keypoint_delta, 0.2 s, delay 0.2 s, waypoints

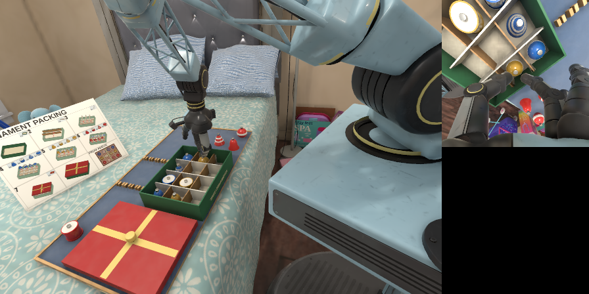R -127 469 735, -6 100 8, -43 -10 90, 16, tips 0 -18 176, 30 110 168, 0 21 178, -30 110 168. Base. Camera 570, -6 54 84, 99 12 0

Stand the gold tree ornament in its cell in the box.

R516485545481495471474500457t500498500i500512491m500497500r500513490 B500500500
